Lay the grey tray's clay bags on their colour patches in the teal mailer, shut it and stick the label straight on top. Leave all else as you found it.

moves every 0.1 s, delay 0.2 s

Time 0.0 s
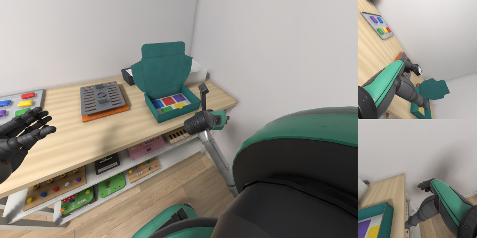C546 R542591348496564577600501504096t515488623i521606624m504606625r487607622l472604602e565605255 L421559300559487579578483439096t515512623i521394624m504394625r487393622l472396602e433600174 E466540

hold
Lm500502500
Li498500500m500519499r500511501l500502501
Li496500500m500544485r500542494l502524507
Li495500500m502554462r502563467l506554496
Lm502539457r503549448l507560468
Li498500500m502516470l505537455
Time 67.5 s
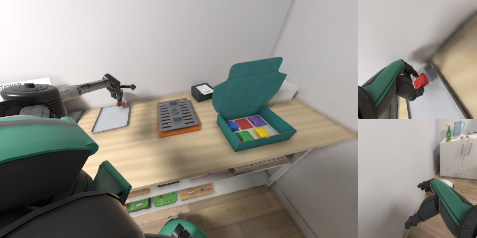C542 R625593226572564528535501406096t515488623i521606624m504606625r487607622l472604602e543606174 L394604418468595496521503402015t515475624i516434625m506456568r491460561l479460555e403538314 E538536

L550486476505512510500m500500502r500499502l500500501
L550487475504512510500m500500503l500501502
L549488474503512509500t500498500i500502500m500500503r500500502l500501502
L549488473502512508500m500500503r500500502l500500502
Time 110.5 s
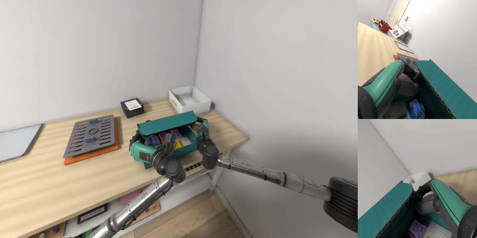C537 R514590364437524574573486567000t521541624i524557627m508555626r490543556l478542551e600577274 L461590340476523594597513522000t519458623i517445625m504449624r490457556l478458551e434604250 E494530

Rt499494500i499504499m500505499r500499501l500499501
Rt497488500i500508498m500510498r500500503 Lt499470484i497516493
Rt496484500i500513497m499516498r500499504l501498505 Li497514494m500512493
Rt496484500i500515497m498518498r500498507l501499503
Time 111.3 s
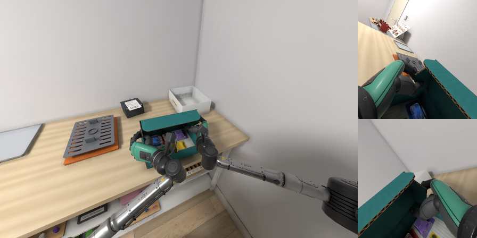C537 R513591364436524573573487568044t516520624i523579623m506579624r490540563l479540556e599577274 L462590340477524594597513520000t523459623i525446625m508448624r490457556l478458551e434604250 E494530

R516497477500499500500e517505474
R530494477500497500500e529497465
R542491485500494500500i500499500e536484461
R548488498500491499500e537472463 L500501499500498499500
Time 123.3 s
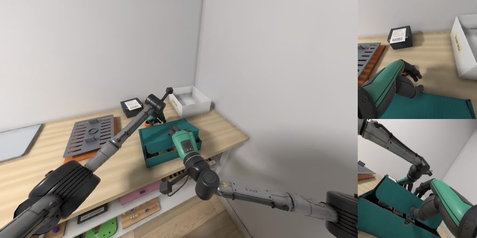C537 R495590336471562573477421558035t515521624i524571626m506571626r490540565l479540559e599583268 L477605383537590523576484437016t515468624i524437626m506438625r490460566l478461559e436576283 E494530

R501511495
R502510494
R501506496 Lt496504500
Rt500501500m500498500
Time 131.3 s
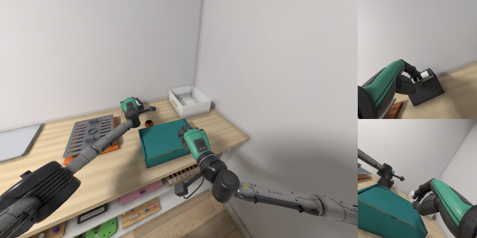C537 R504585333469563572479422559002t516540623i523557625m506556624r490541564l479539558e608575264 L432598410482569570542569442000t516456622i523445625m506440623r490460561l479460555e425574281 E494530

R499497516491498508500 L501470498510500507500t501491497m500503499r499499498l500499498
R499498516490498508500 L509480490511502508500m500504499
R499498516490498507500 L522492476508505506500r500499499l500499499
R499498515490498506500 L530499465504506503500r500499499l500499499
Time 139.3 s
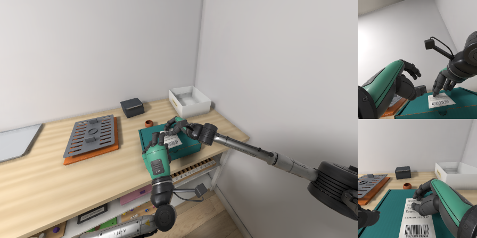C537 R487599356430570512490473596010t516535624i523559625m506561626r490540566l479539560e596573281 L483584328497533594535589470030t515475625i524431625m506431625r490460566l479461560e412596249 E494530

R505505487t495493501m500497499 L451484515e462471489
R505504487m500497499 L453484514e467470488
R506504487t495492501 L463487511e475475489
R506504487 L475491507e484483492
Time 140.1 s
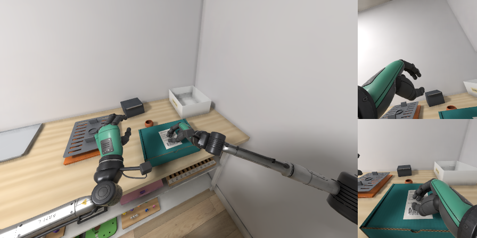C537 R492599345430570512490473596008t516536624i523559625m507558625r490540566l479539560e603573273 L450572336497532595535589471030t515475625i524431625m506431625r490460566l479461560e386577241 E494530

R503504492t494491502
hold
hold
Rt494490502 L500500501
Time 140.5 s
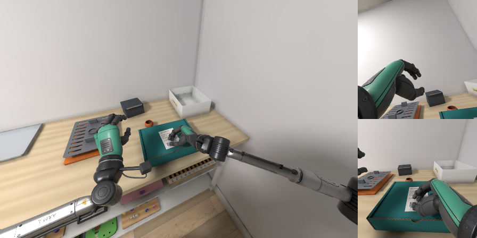C537 R493599341430570513490473596008t515536624i523559625m507559625r490540566l479539560e605573271 L450572336497532595535589471030t515475625i524431625m506431625r490460566l479461560e386577241 E494530

hold
Rt494489502i500501501m500501500 Lt500501500i500499500
R500499500t495482501i500507501m500506500 Lt500506500i500494500m500494500
R500491500t495474500i500512501m500512500 Lt500512500i500488500m500488500
R500481499t496469498i500516500m500516500 Lt500516500i500484500m500484500
R500472499t500475497i500517500m500517500e504485507 Lt500517500i500483500m500483500
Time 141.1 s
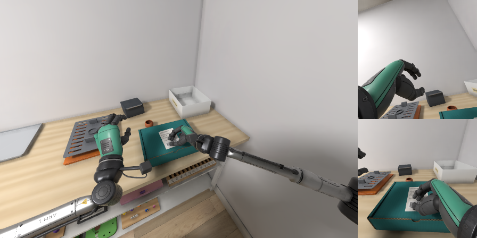C537 R493599341430570512490473596013t514533625i523561626m507561625r490540566l479539560e605573271 L450572336497532595535589471033t515477625i524429625m506429625r490460566l479461560e386577241 E494530

R505473506t504490499i500517500m500517500 Lt500518500i500483500m500483500
R512482514t504495501i500517500m500517500 Lt500517499i500485500m500483500
R520487524t503494501i500517499m500517499 Lt500514498i500487499m500486500
R527486531t501490500i500513500m500517500 Li500492499
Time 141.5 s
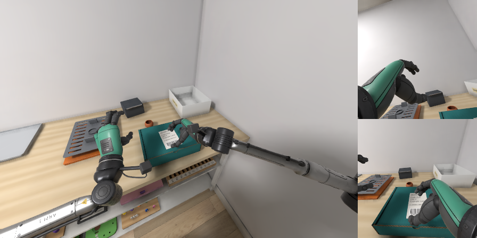C537 R494589341430571512490473596066t512501623i523582626m507582626r490540566l479539560e606567274 L450572336497532595535589471075t515498625i524408625m506408626r490460566l479461560e387577241 E494530

R530483534t501489499i500509500m500513500
R530482535i500507499
R530483536
R530483536
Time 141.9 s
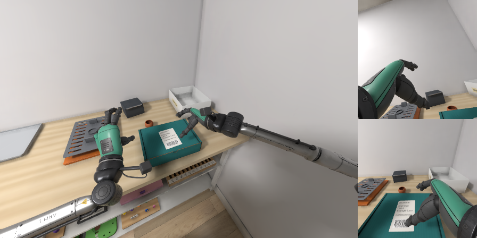C537 R506582355430571512489473596096t515489623i523602626m507605626r490540566l479539560e610557275 L450572336497532595535589471096t515512623i524394624m506394626r490460566l479461560e386577241 E494530

R531484535
R530484534
R525487528
R518489520
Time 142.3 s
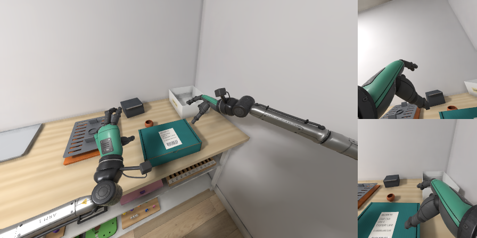C537 R517576369430571512489473596096t516488623i523604625m507606626r490540566l479539560e610553277 L450572336497532595535589471096t515512623i524394624m506394626r490460566l479461560e387577241 E494530

R510494512
R504497505
hold
hold
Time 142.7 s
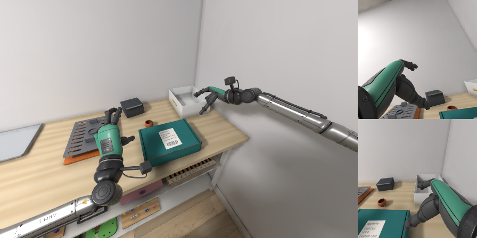C537 R525572378430571511489474596096t516487623i523604625m507606626r490540566l479539560e609551279 L450572336497532595535589471096t515512623i524394624m506394626r490460566l479461560e386577241 E494530

hold
hold
hold
hold
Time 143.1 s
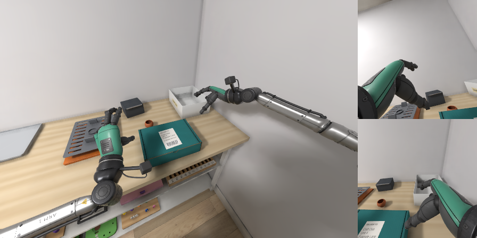C537 R525572378430571512489473596096t516487623i523604625m507606626r490540566l479539560e609551279 L450572336497532595535589471096t515512623i524394624m506394626r490460566l479461560e386577241 E494530

hold
hold
hold
hold
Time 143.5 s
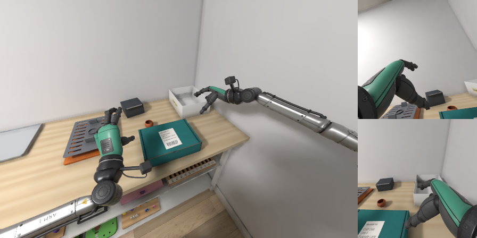C537 R525572378430571512489473596096t516487623i523604625m507606626r490540566l479539560e609551279 L450572336497532595535589471096t515512623i524394624m506394626r490460566l479461560e386577241 E494530

hold
hold
hold
hold
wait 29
done
